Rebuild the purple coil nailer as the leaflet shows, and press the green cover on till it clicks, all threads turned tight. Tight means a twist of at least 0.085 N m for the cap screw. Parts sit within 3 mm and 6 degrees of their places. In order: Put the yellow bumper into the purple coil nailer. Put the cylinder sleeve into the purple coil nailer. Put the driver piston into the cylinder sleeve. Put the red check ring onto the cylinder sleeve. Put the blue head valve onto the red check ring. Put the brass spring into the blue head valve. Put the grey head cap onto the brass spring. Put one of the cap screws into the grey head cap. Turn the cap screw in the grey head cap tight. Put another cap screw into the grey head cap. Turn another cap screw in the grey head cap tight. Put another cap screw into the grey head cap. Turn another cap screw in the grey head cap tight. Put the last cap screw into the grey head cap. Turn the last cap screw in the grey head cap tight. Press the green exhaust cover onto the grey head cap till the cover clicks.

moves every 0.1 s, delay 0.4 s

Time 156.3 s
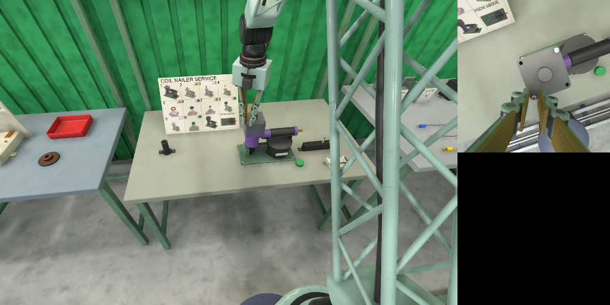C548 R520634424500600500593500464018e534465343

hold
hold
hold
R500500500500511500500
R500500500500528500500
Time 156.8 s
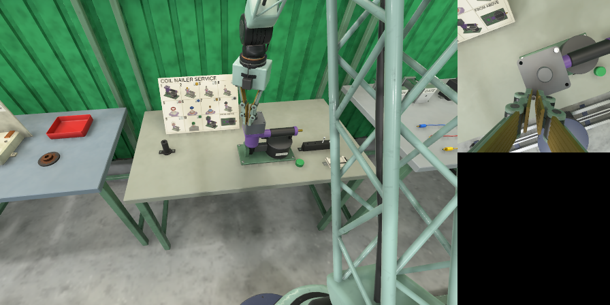C548 R520634424500600500593500464008e534465343

R500500500500538500500
R500500500500540500500
R500500500500540500500
R500500500500540500500
R500500501500540500500
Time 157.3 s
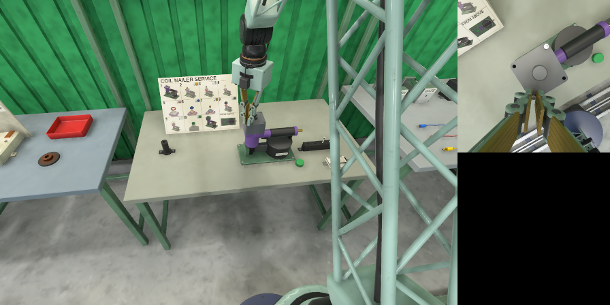C548 R520634424500600500575500434007e534466343

R500500501500540500500
R499500501500541499500
R499500501500541499500
R500500501500540500500
R500500501501540501500
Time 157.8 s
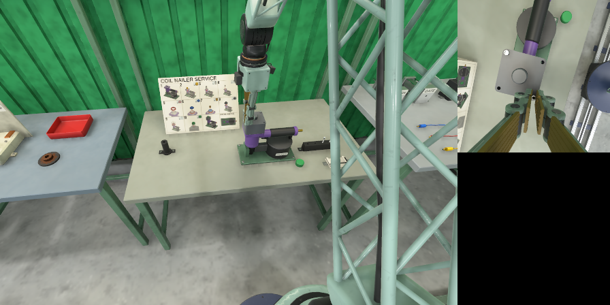C547 R520634424500600499516500401007e534466343

R500500501501540500500
R500500501500540499500
R500500501500541500500
R500500501501541500500
R500500501501541500500
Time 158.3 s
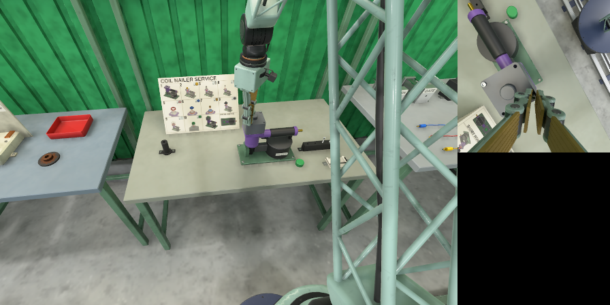C547 R520635424500600500442500418007e534466343

R500500501500540500500
R500500502500540500500
R500500501500541500500
R500500501501541500500
R500500501501540500500
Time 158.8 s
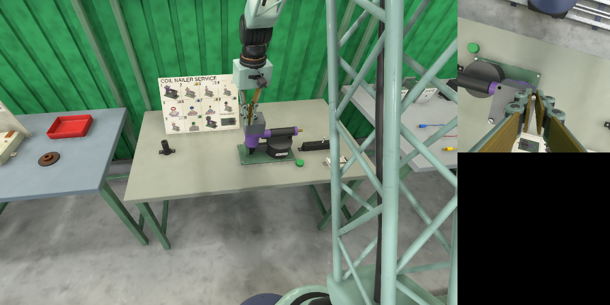C548 R520635424500600500402500482007e534465343

R500500501500540499500
R500500501500540500500
R501500501500540500500
R501500501501541500500
R501500501500541499500
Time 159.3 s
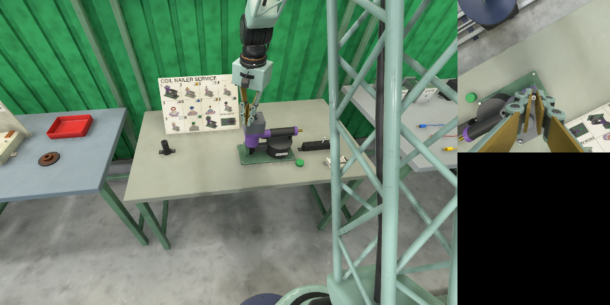C548 R520635424500600499422501562007e534466343

R501500501500541499500
R501500501500540500500
R501500501501540500500
R501500501501540499500
R501500501500541499500
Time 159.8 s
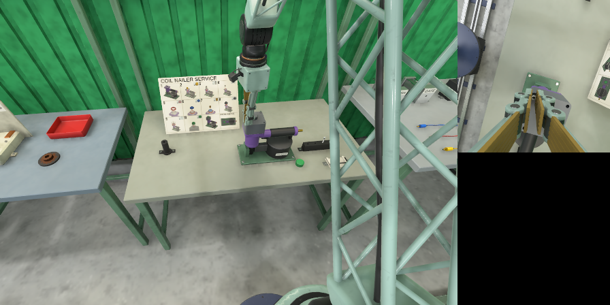C547 R520635424500600499480501598007e534466343

R501500501500540500500
R501500501500539500500
R501500500501527499500
hold
R501500500500501500500
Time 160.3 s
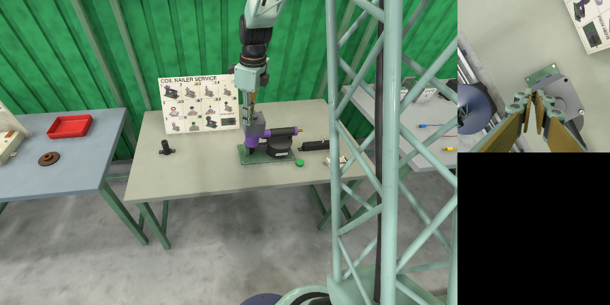C548 R520635424500600499554501584007e534466343

hold
hold
R501500500500500499510
hold
R500500500500499500500
